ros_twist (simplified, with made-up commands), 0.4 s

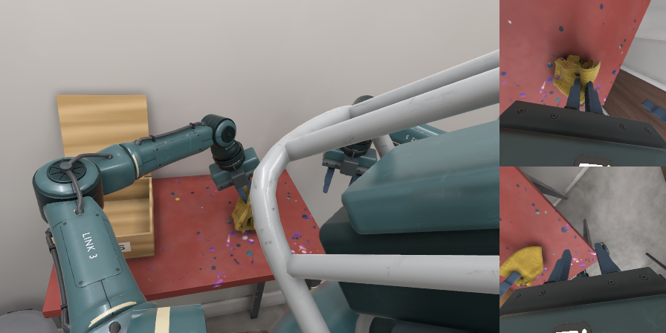R 492 -179 130, 1 0 -100, -40 -92 -1, 45. L 526 31 90, 3 -43 -90, 7 -90 43, 10. Base. Camera -80 198 631, 79 -21 -58, -18 -98 11

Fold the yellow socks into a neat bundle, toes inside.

right_twist: {linear: {x: 0.000, y: 0.000, z: 0.000}, angular: {x: 0.00, y: 0.00, z: 0.00}}
right_gripper: {position: 0.045}
left_twist: {linear: {x: -0.010, y: 0.120, z: -0.085}, angular: {x: 0.00, y: 0.00, z: 0.00}}
left_gripper: {position: 0.005}
cmd_vel: {linear: {x: 0.000, y: 0.000}, angular: {z: 0.000}}
